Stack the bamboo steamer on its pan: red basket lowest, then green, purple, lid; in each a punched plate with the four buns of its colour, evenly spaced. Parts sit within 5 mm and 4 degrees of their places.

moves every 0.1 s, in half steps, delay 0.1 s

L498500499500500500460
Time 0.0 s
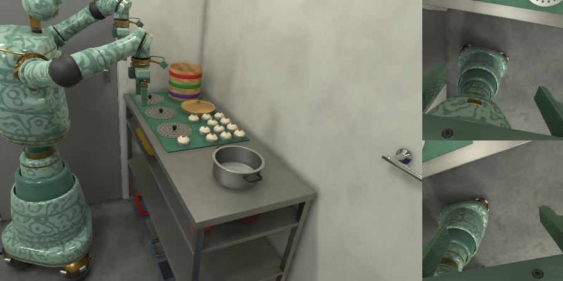C528 R442611527500600501536501407110e399573471 L405593608499600500535500406110e362552663

R490514497 L502504497500510500460
R476538490 L509512493500526500460
R468556483 L512516491500534500463
R464562483 L513518489500536500500
R461564484 L513518489501538498500
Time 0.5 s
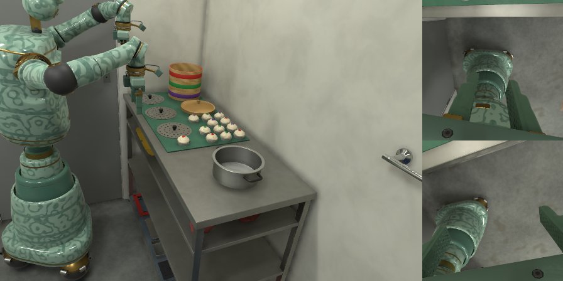C528 R436621525500600501536501407110e396577467 L408596606499600500516500401035e364556663

R461566484 L515518490501536498500
R462566482 L515518490500536500500
R462566482 L513520489500538500500
R462566482 L512520491500536500500e519536491
R462566482 L512518491500536500500e519534488
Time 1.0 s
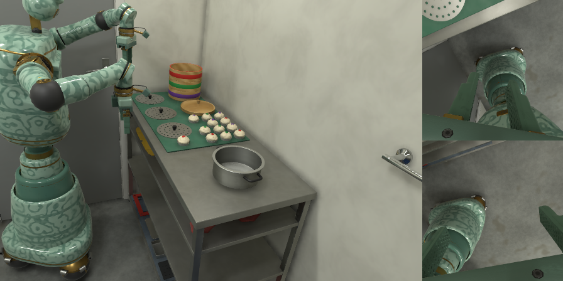C528 R426640520500600501536500407110e389588459 L412602604499600500480500402035e370563660

R462566482 L514518492501536498500e515532490
R461566484 L513518489501536498500e517534487
R461566484 L513518489500536500500
R462566482 L513518489500536500500
R462566482499500502500 L513518489501536498500
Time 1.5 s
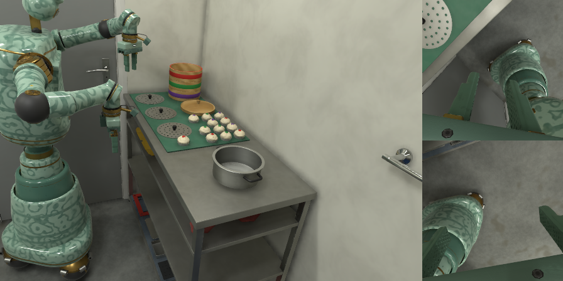C528 R416659515500600501536501407110e380595453 L416607601499600500447500415035e374573656

R462564482 L514518492501536498500
R461564484500498500500 L514518492498536499500
R461566484 L512518491498536499500e506516490
R461566484 L513518489501538498500e506518485
R462564482e489500496 L513520489501538498500e510524483
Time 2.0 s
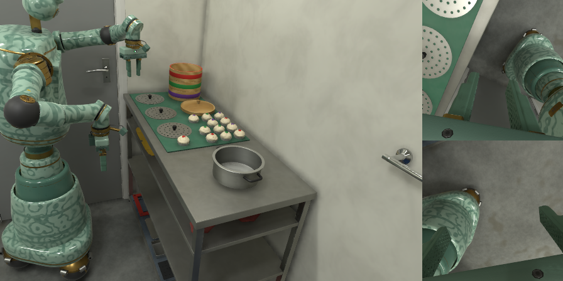C528 R405678510500600500536500407110e374599451 L420612599500600500421500439035e377580652

R464560483e497496498 L515526490500536500500e505522487
R467556485e502498501 L515530490500536500500
R477538491e503502502 L512546491500536500500
L513564489499534497500
R498500499 L511584493499528497500e504562498
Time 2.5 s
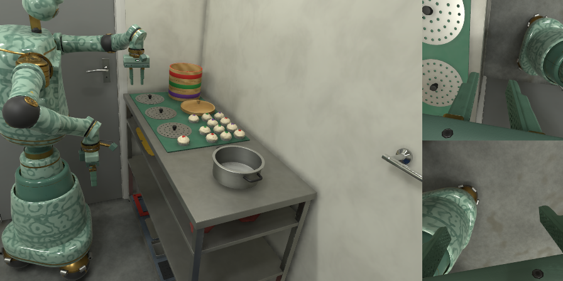C528 R397692507500600500536500407110e373599450 L424623596500600500404500471035e379588648

L508596495500518500500e497566501
L504602498500510500500e494580499
L501606498e489584498
L502600501e486578496
L502592501499498497500
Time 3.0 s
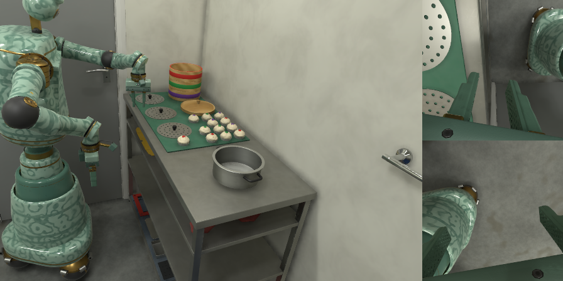C528 R398692507500600500536500407110e372599450 L426651595499600500401499483035e378609646

L498564499
L498526499
hold
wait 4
L499498502
hold
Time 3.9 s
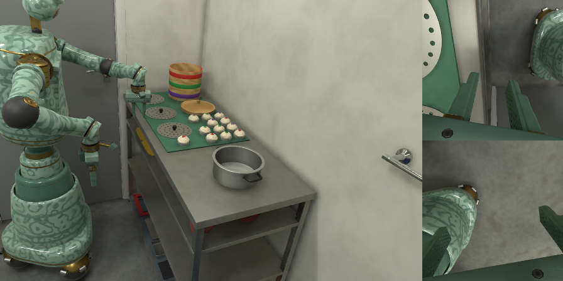C528 R397692507500600500536500407110e372599450 L426662595500600500402500483035e376619646

hold
hold
R500494500e506488501 L498492499e502484501
R500480500e508472502 L498478499e500456504
R497466501501500498500e503458502 L497462501e498436503
R499452502e500452500 L497450501e497428501
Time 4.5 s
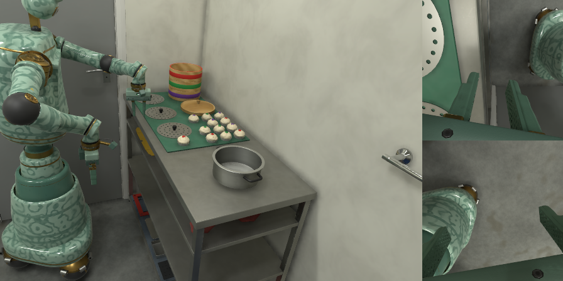C528 R398688506500600500536500407110e373596450 L426659595500600500402500482035e376615646

R497448501e497454498 L498446499e496430500
R499452502e498458499 L500452500e495438497
R499460502e500462500 L500460500500502500500e492448493
R498466499e502464501 L500466500e491454492
R498474499e503472502 L500476500500500500500e492462493
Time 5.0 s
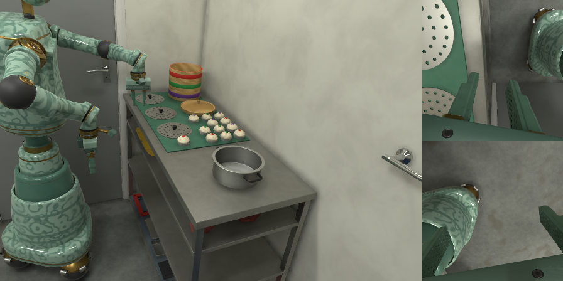C528 R398676507501600500536500407110e373584450 L426646595500600500401500483035e374597646

R497490501499500502500e502488501
L500500500
hold
hold
hold
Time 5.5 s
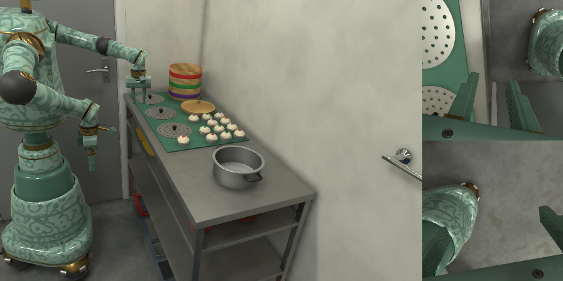C528 R398674507500600500536500407110e373581451 L426644595500600500402500483035e373592645

R500498500
B502498499
B504495498
B507491498
B510487497
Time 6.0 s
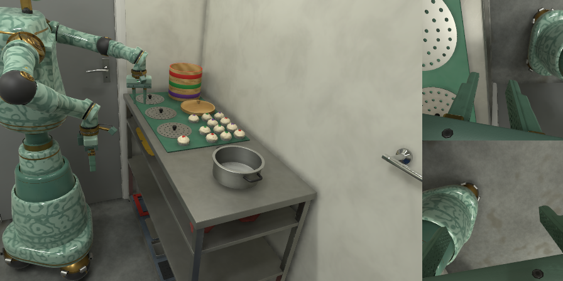C528 R399673505500600500536500407110e374581450 L427644594500600500401500483035e375592644

B513484496
B516481495
B518478494
B520475493
B522473492
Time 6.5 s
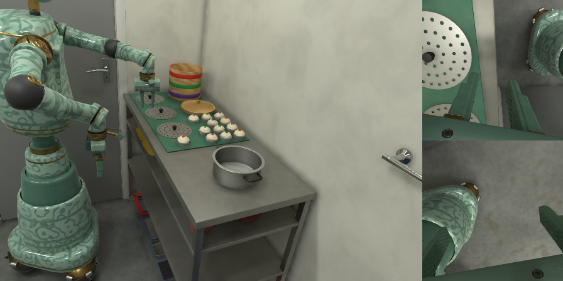C528 R409673497500600500534500406110e383581442 L439644585500600500401500485035e387592636

B524470492
B525468491
B527467491
B528465491
B528464490
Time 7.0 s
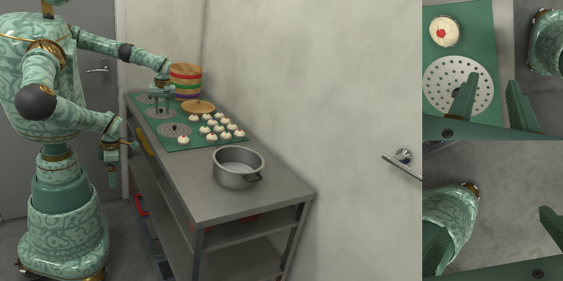C528 R426673482500600500531500405110e397581429 L459644568500600500401500488035e407592623

B529463490
B530463490
B530463490
B530463490
B529464490
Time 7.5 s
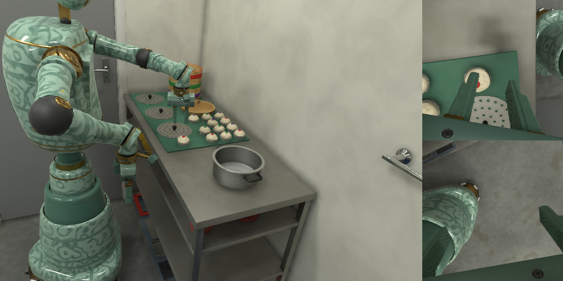C528 R445674464500600500527500404110e414581412 L481644549500600500400500492035e432592605

B528465490
B527466491
B526467491
B524470491
B522473492
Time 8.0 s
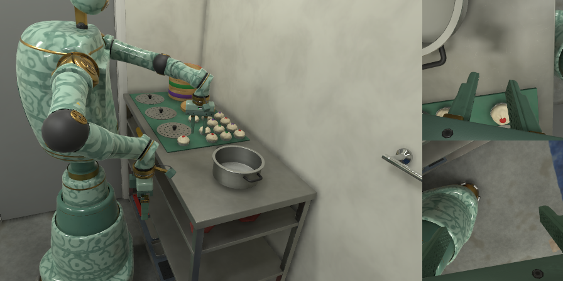C528 R462674446500600500524500403110e429581395 L501644530500600500400500496035e454592588

B520475493
B518478494
B516480495
B513483496
B510488497
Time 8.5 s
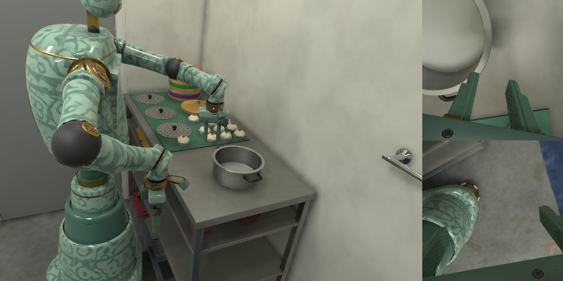C528 R473674434500600500521500402110e439581384 L514644517500600500400500498035e469592575

B508491497
B505494498
hold
hold
hold
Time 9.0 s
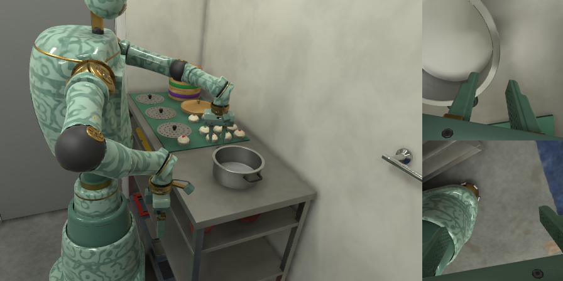C528 R476674431500600500521500402110e442581380 L518644513500600500400500499035e474592571

hold
hold
hold
hold
L487494541500492500500
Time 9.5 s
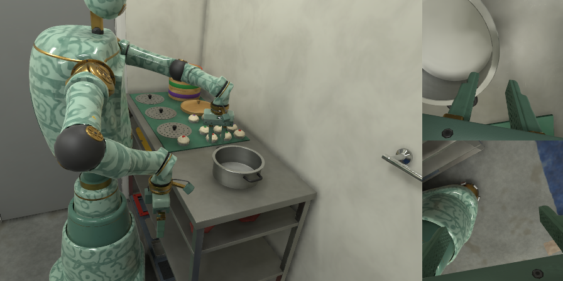C528 R475674431500600500521500402110e442581380 L517644514500600500400500499035e474592571

L476488584500484500500
L471486604499482502500
L469486607499480502500
L468486604502480501500
L468486604501480503500
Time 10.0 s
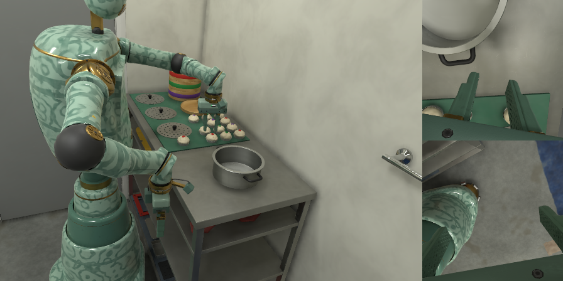C528 R475673431500600500521500402110e442581380 L511641537501600499401501483035e471591594

L469486607501480503500
L468486609501478503500
L469486607501478503500e444494588
L469486607501480503500e442492579
L469486607502480501500e437486575
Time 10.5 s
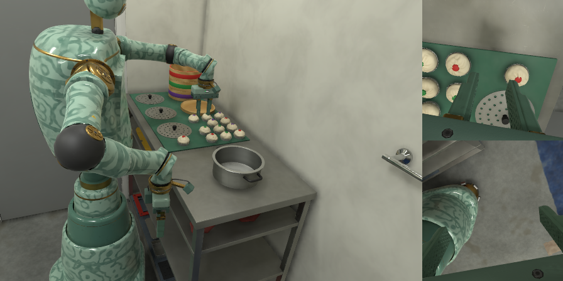C528 R475673431500600500521500402110e442581380 L502637566501600499407500464035e459587620

L469486607500480500500
L469486607499480502500
L469486607501480503500
L472486607502480501500
L472486607502478501500
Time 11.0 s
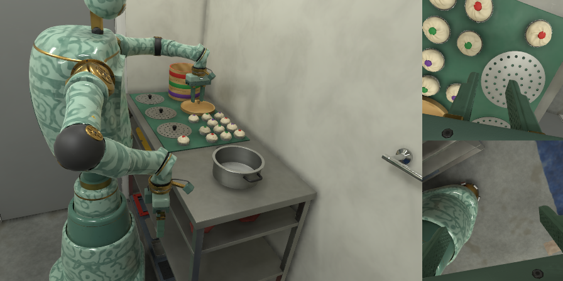C528 R475673431500600500521500402110e442581380 L494633596501600499415500447035e439584639

L470486606502478501500
L469486607500480500500
L470486606500480500500
L470486606502480501500
L470488606502480501500
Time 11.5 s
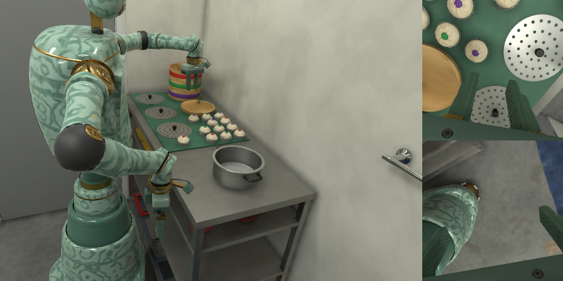C528 R475673431500600500521500402110e442581380 L485629625501600499428500431035e419581649

L470490606502480501500
L470492606502480501500
L472494607500480500500
L472496607500480500500
L472498607502478501500
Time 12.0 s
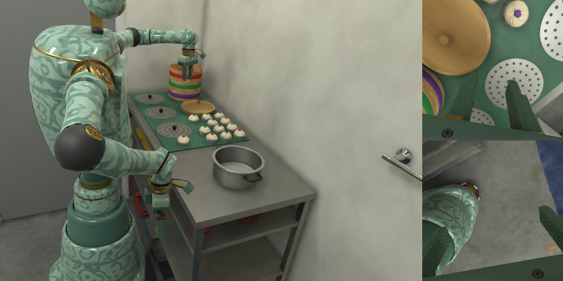C528 R475673431500600500521500402110e442581380 L476627655500600499442499418035e405579652

L472498607502478501500
L472498607503480499500
L472500607503480499500
L473500605502480501500
L475500601502482501500
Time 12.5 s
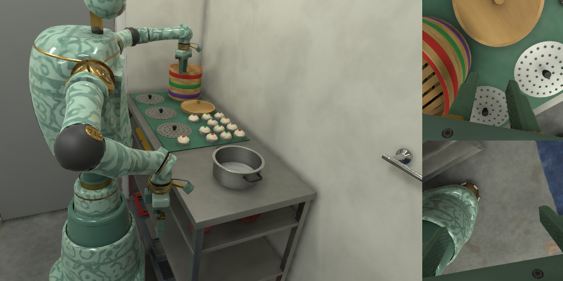C528 R475673431500600500521500402110e442581380 L468627684500600499460499408035e403579652

L478500589503484499500
L487500553503490499500
L498498515503496499500
hold
hold
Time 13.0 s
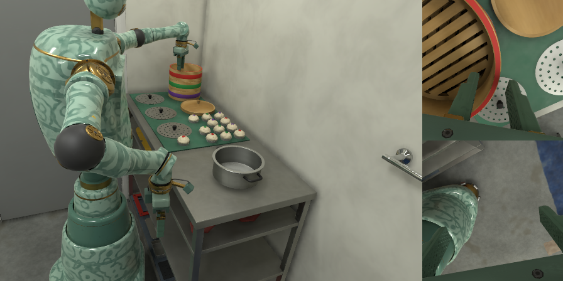C528 R475673431500600500521500402110e442581380 L463627699500600499469499405035e410579651

L500500500
hold
hold
L501500498
hold
hold
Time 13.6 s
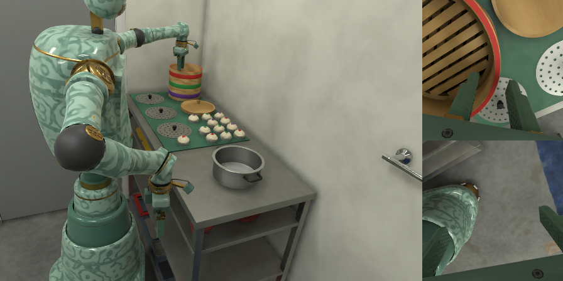C528 R475673431500600500521500402110e442581380 L463627699500600500469500405035e410579651

hold
L498528496
L495554492
L495558497
L498548499
L498526499
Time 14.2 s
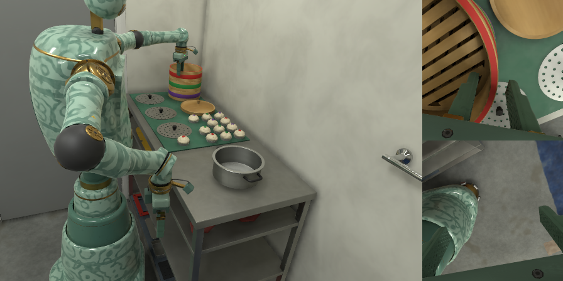C528 R475673431500600500521500402110e442581380 L463636698500600500469500405035e408582651

L498506499500500500500
hold
hold
L500500500500500500466
hold
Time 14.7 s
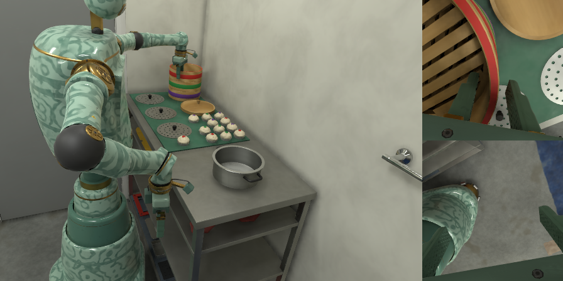C528 R475673431500600500521500402110e442581380 L463640698500600500469500405035e408583651

hold
hold
L500494500
L501466498
L503440490501502498500
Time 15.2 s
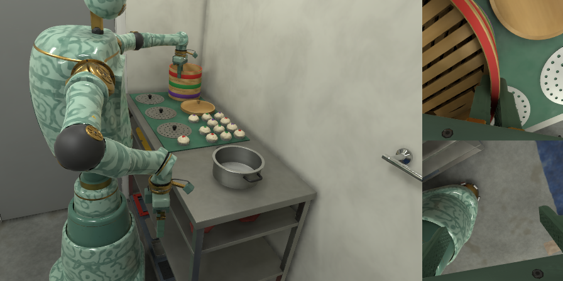C528 R475673431500600500521500402110e442581380 L463639698500600499469499405007e409583651

L511446453503510499500
L519468413502520501500
L524484393500524500500
L526494390498524499500
L527498391497524501500
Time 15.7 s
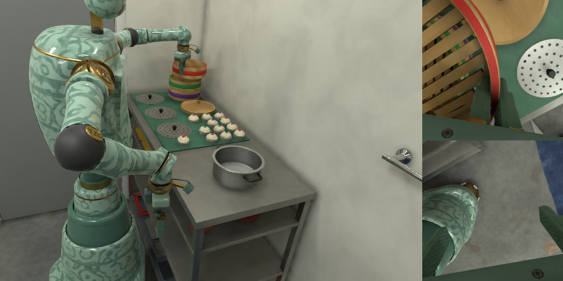C528 R475673431500600500521500402110e442581380 L468629679500600501456501410007e402579652

L527500391497524501500e504496500
L527500391500526500500e510498499
L526498390500526500500e517502499
L526500390498524499500e527506497
L527500391498524499500e537502496
